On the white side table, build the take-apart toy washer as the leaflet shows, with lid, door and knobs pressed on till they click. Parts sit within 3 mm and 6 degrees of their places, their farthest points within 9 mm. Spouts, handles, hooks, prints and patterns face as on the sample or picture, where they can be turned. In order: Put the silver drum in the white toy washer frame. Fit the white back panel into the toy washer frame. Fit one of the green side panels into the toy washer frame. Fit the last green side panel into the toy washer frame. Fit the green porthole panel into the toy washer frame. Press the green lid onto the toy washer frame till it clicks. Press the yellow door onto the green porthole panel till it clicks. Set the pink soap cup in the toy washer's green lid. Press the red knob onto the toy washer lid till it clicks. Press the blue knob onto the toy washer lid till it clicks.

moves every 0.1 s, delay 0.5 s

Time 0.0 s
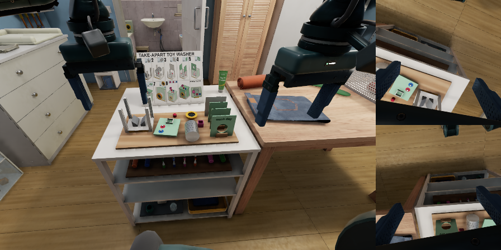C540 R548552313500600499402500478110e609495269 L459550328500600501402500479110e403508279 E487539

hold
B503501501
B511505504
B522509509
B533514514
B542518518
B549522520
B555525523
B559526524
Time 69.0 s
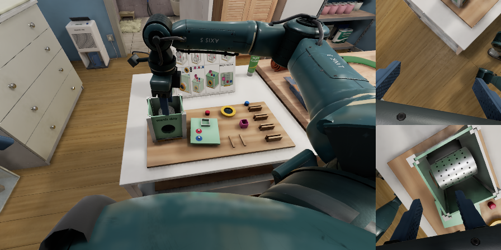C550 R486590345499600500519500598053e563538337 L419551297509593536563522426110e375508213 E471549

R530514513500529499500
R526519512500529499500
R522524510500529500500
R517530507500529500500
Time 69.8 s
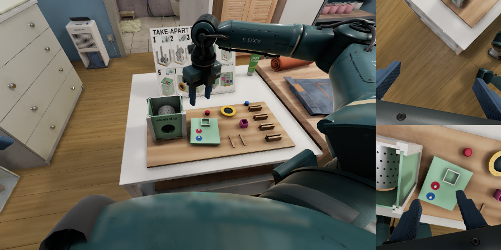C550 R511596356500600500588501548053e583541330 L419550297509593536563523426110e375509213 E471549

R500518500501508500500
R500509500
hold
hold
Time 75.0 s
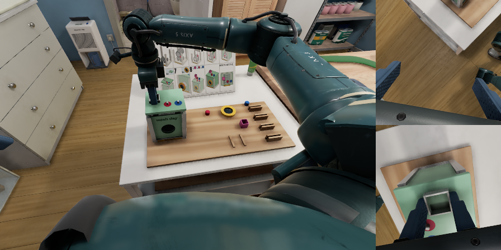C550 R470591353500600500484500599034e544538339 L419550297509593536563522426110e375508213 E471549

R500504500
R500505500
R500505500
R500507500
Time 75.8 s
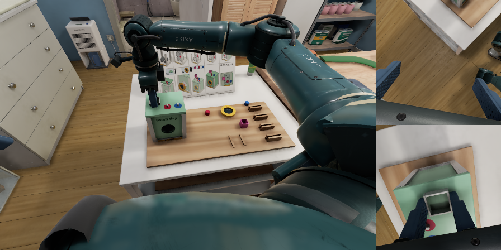C550 R470593353500600500484500599034e544539339 L419550297509593536563523426110e375508213 E471549

hold
R500506500
R500502500500500500517
R500500500
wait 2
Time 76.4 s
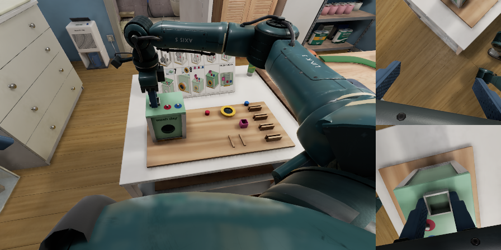C550 R470594353500600500484500599034e544540340 L419550297509593536563523426110e375509214 E471549

R500498500 L501500501500500500460
R500491500 L506503506500498498460
R503484501500500499500 L513506513499495496460
R514483506500501497500 L523510522498490492460
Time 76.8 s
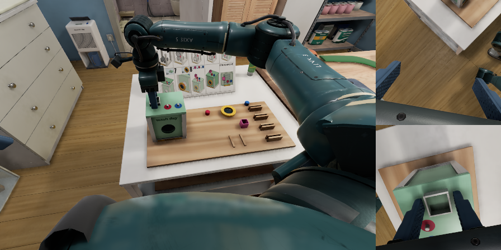C550 R470594353500600500484500599051e544539339 L419550297509593536563522426110e375508213 E471549

R527487512500502495532 L531514530497485487460
R542493517499504491500 L536516535496482484460
R551497520499504489500 L538516536495480483460e514497541
R555500522499505488500 L538516536494480482460e516499541
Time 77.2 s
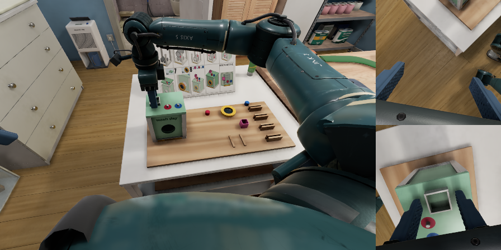C550 R470590353501600500484500599051e545538339 L421551299511593536566520428090e375508216 E471549

R556504523500505487500 L539516537494480482460
R555509523500505486500 L538517537493480482460
R553514522501504487500 L538516537492480483464
R551521521501504487500 L538515537491481483500
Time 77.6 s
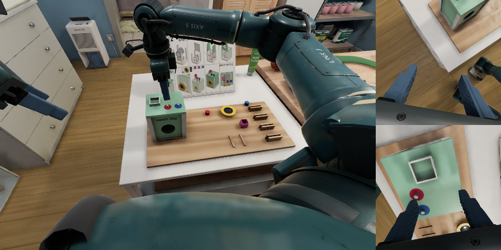C550 R487586360512599499488502599070e553535339 L436558313522591534585500447054e380507233 E471549

R549527519501504487500 L539515537491481483500
R545534517501504487500 L538516538490481483500
R540538514501504487500 L538516537490482483500
R533541510501504487500 L537518536489482483500
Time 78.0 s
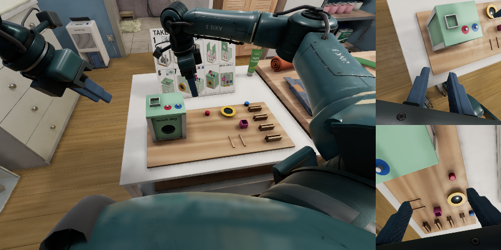C550 R510590369530595498496504600083e561536338 L452565329535588533593472475018e389510251 E471549

R525539506502503489500 L536520535488483483500
R517531503502502493500 L531524531489485485500
R509521501 L525526525490487488500
R503510500500500499500 L515522515494492492500
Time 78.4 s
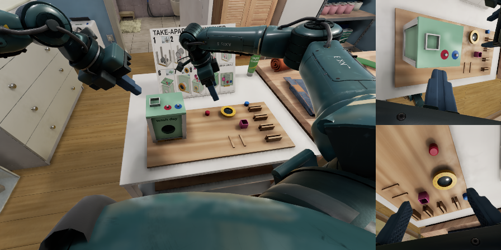C550 R529604377548588496503503600083e565541337 L469572345548582531585448506000e400518266 E471549

L506517506
L500509501500499499500
R500500499 L500503500
hold
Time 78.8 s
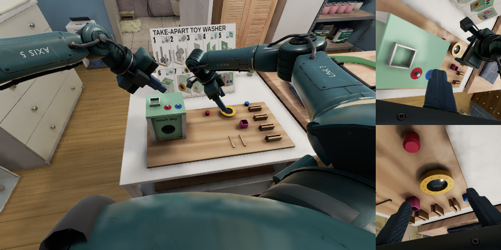C550 R537618378557582496506501600083e563547337 L482582357558576529568435533000e413531277 E471549

hold
R504506499
R509513499
R513518499
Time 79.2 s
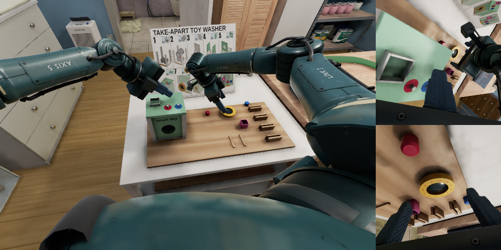C550 R538619378557582496506501600083e562548337 L484587359560574529565433537000e415535278 E471549

R513519499
R510515499e505502498
R506510500 Le500497499
R503504500
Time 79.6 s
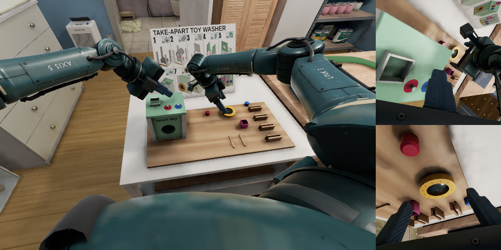C550 R539620378557582496506501600083e563548337 L484587359560574529565433536000e415535278 E471549

hold
hold
R500500500500500500460
R500499500500500500460
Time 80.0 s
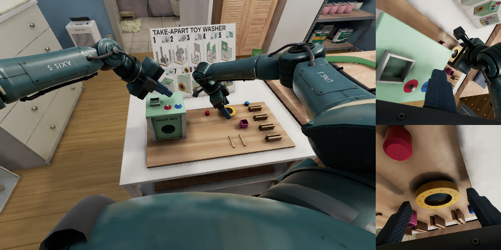C550 R544627378557582496506501600083e565550336 L484587359560574529565433537000e415534278 E471549

R500499500500500500460
R499500500500500500460
R499500500500500500490
R500500500500500500490
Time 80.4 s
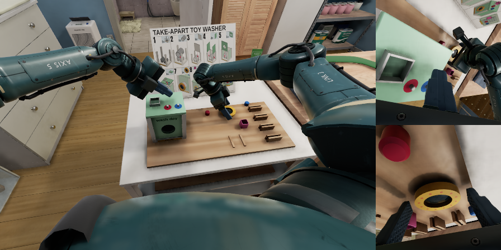C550 R544628378557582496506501600079e565550336 L484587359560574529565433536000e415534278 E471549

R500500500500500500490
hold
hold
hold
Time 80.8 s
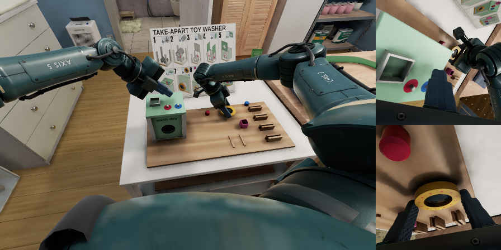C550 R544628378557582496506501600064e565550336 L484587359560574529565433536000e415534278 E471549

hold
R500495500
R500488500501500501500
R499481499504501502500
R497477497508503502500
R492472491514507505500
R486469483520509507500
R479473473523511509500
R474481466524512511500
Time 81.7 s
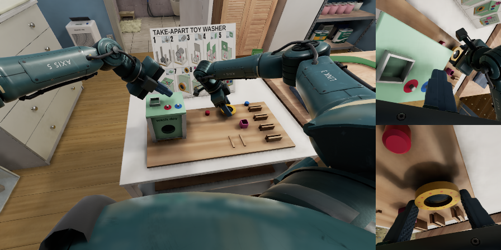C550 R544623377556583498506498600064e568548336 L484587359560574529565433536000e415534278 E471549

R472490462524512512500
R470496460524512513500
R469499459524512515500
R469500460523512516500
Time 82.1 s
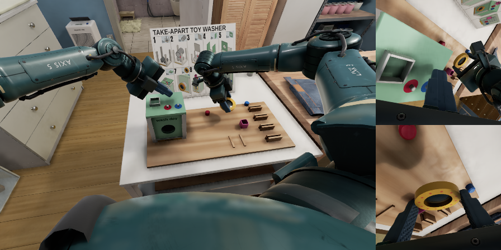C550 R538611370548586515520473594064e578543333 L484587359560574529565433536000e415534278 E471549

R467501461522511517500e477512509
R465503463522511517500e461511513 L500501500
R461505466521511518500e446507515 L499506501
R458506471521510520500e435503513 L498512501501499500500
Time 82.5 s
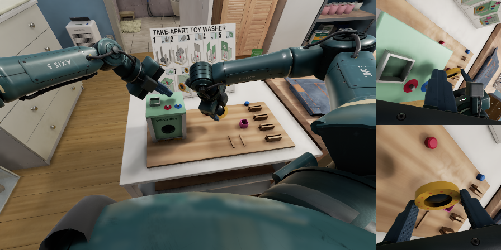C550 R526608354536585539543448574064e580544332 L484587359560574529565433536000e415534278 E471549

R455509478520510521500e429501508 L498512501
R453512485519509521500e427504500 L499508500
R454512493518507520500e434504494 L500506500
R458511499515506519500e446501491 L500507500
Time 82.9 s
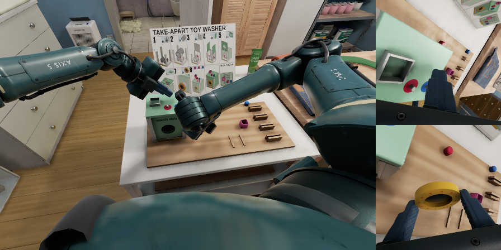C550 R513608339524578558564442551064e570548335 L484587359560574529565433536000e415534278 E471549

R470508507510504513500e463494492 L500507500
R482505513505501507500e481488496 L500509500
R492503513e492486499 L500510500
R497501510e497489500
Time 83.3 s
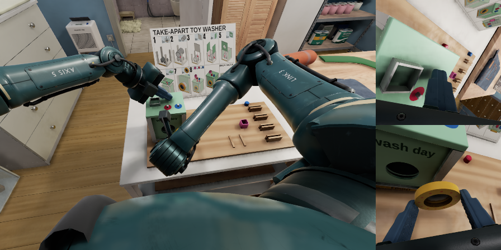C550 R491613331511561578587456523064e534550338 L483592359560574531565433536000e415537278 E471549

Re500493501 L500510500498500501500
R500500503
hold
hold
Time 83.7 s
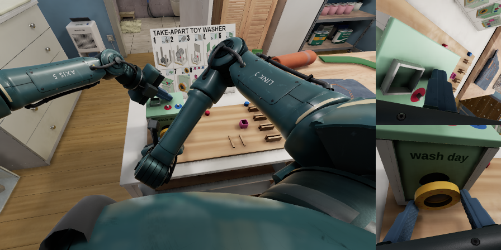C550 R482616335506554584593466516064e523546336 L483592360560573531564432536000e414537278 E471549

hold
hold
R500501501
hold
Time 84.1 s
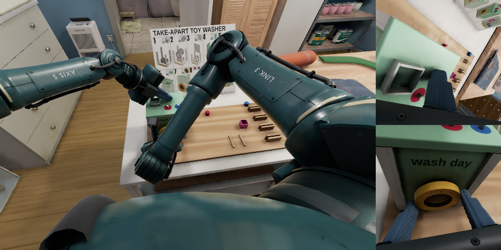C550 R482616336506554584593466516064e523545336 L483592360560573531564432536000e415537278 E471549

hold
R500502502
R500502504
R500502505
R499501505
R499501505
R499500506
R499500506
R500501506
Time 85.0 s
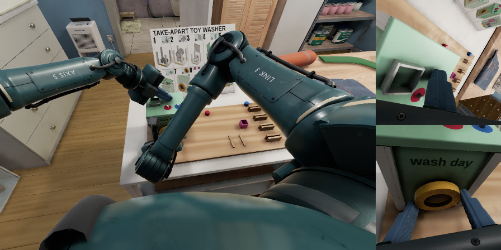C550 R482616337506554584593466516064e523545336 L483592360560573531564432536000e415537278 E471549

R500501506
R499501508
R499501509
hold
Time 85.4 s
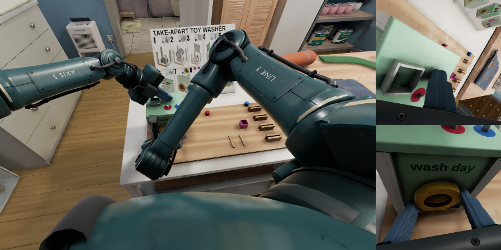C550 R482616339506554584593466516064e524544336 L483592360560573531564432536000e414537279 E471549

hold
R500502504
R500502502500500501511
R500502501
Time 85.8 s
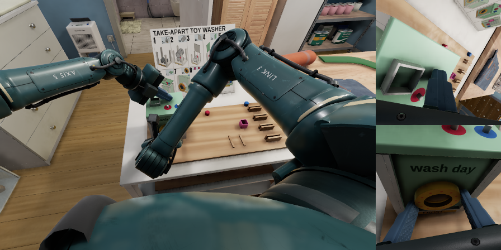C550 R481616340506555583592465516064e524544337 L483592360560573532564432536000e415538279 E471549

R500501501500500500500
hold
R500501499 L500508500
R502501491 L500501499
R505501483499500500500e490498497 L501491499
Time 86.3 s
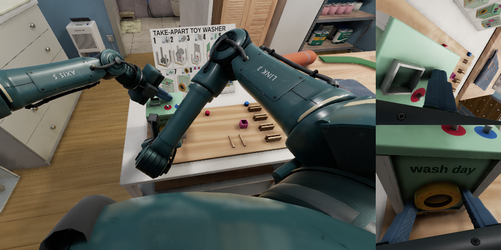C550 R482616339506555583593466516075e524544336 L483592360560573531564432536000e414537278 E471549

R513500481496501501500e497491500 L500478498
R524499485493502502471e513488505 L498467496
R538499494488502504500 L490469488
R548499503484503504500 L481476479500501500500
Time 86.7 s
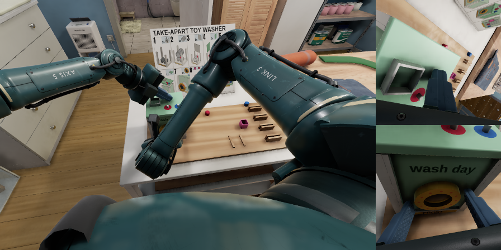C550 R482616338506555583593466516075e524545336 L483592360560574531564432536000e415537278 E471549

R552497510482503504500 L471482471
R552495514482504504500e591473494 L466487466500501500540
R551494517482504504500e595476480 L464491463499500500540
R549493520482504504500e596483467 L463493462499500500540
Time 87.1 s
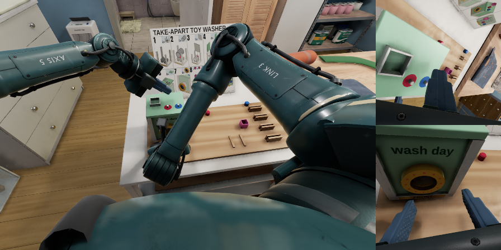C550 R492616332505563577594471518061e530540338 L482581357560574530565433537000e412529276 E471549

R548492522482504504500e591500455 L463494462500500500540
R547492523481505504500e581521448 L463494463500501500540
R546492523481505503500e564529450 L463494463499501500540
R547492524482504503500e542525459 L463494463499500500540
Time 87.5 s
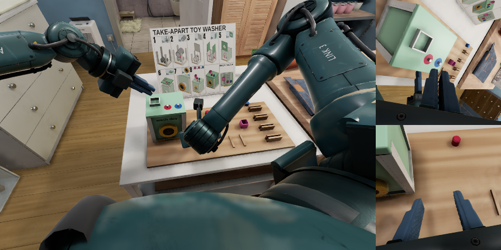C550 R511614336505580560596480519046e558532338 L470574345560574530565433536008e400524267 E471549

R547495524482504502500e525515471 L462494462499500500540
R545500523482504502500 L463494462500501500540
R537509520484503501500 L463494463500501500540
R528517514487502501500 L463494463499500500534
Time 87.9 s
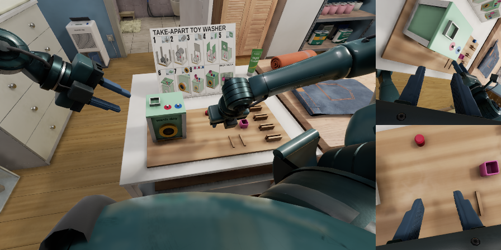C550 R533610347502594533598492516046e603535315 L452571327560574530565433536049e381521247 E471549

R516520507492502500500 L465494466
R507518503496501499500 L470495470e494506462
R502511501 L478497478500501500500e497503472
L485498486
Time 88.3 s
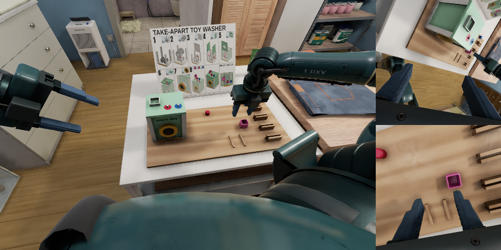C550 R552610357500600508599499511046e610539306 L436568311560574530565433536085e372523227 E471549

L493499493
hold
hold
hold
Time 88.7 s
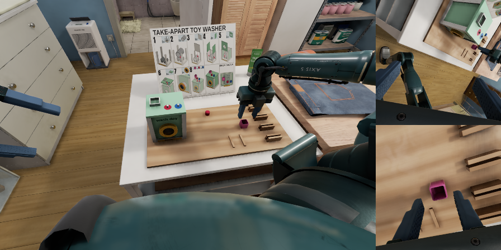C550 R556617359500600499600500510046e608539309 L424566299560574530565433536110e369526210 E471549

hold
hold
R500499499
hold
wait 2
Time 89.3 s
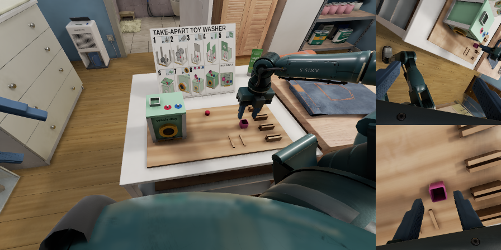C550 R556617359500600500600500510046e608539309 L422566297560574530565433536110e369526208 E471549

R499508500
R499515499
R500519499
R500519500e498506503 Le500499500
R500516500
R501511500
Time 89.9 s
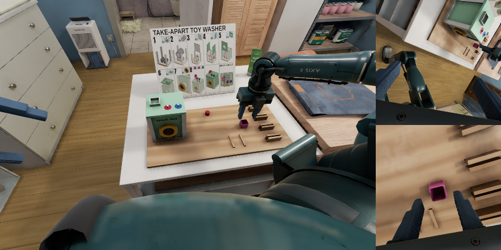C550 R556617359500600500600500510046e608539309 L422566297560574530565433536110e369526208 E471549

R500504501
hold
hold
R500500500500500501479
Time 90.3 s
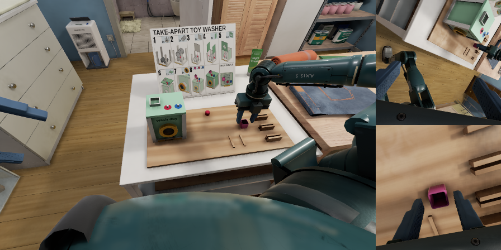C550 R556625358500600499600500510046e606541311 L422566297560574530565433536110e369526208 E471549

hold
hold
hold
hold
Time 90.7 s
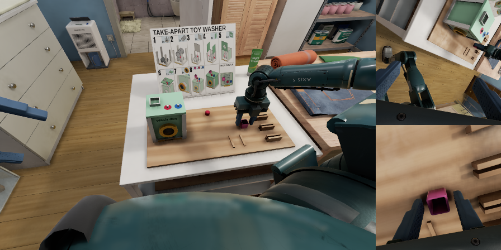C550 R556627358500600500600500510046e606541311 L422566297560574530565433536110e369526208 E471549

hold
hold
hold
R500495500
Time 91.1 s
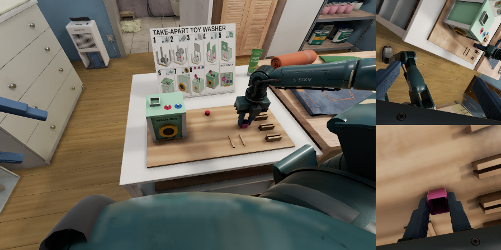C550 R556627358499600500600501510027e606541311 L422566297560574530565433536110e369526208 E471549

R499488500
R495482499
R490478499
R479473499500499500500
R467469499
R458468498500499500500
R455470497500499499500e478487522
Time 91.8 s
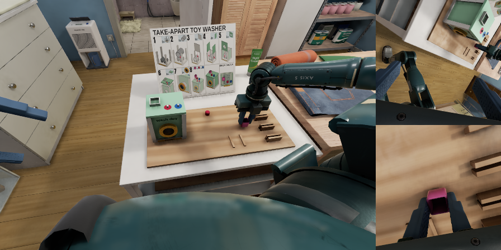C550 R555623358499600500600501510027e607540310 L422566297560574530565433536110e369526208 E471549

R453471497500499500500e473483524
R452472497500499500500e470484524
R452473497499499500500
R452473497
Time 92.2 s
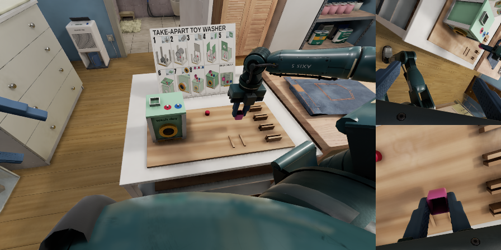C550 R543610358499600500599500511027e603538315 L422566297560574530565433536110e369526208 E471549

R452473498500499500500
R452474498500498500500
R451476497
R450477497e458484512
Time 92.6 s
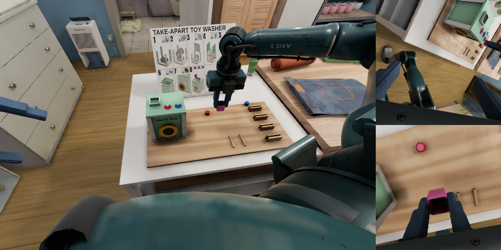C550 R523598356500600500599500513027e590531325 L422566297560574530565433536110e369526208 E471549

R449481497500499501500e454485510
R448486497
R450494497500499500500
R455501498
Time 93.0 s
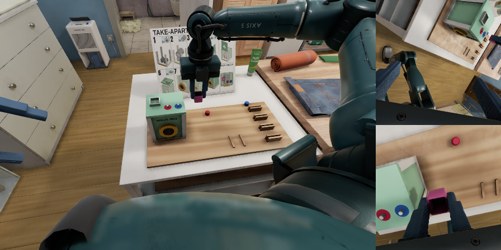C550 R505588355501600500599499514027e578527331 L422566297560574530565433536110e369526208 E471549

R468508498
R481512499501499501500
R493512500
R498509501
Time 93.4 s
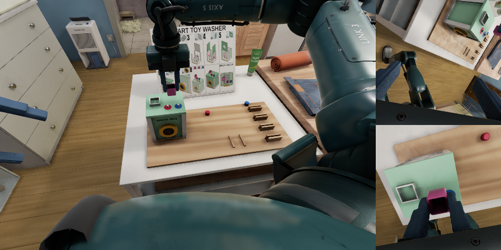C550 R480581354501600499599499516027e553521337 L422566297560574530565433536110e369526208 E471549

hold
R500502500
hold
R501500500
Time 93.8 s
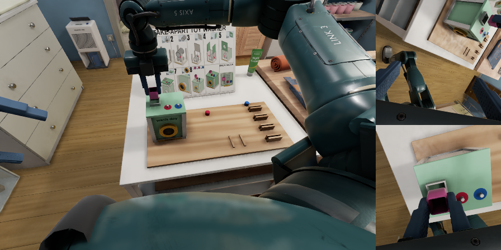C550 R470585353500600500599500517027e544522337 L422566297560574530565433536110e369526208 E471549

hold
R500501500
R500502500
R500503500
R501503499
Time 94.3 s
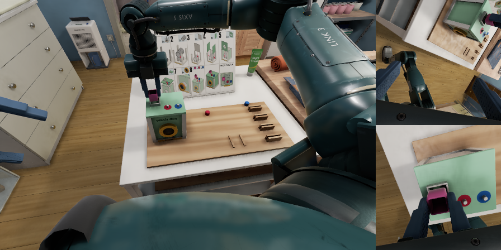C550 R470586353500600500599500517027e544523337 L422566297560574530565433536110e369526208 E471549

R501504499
R500505500
R500506500
R500506500
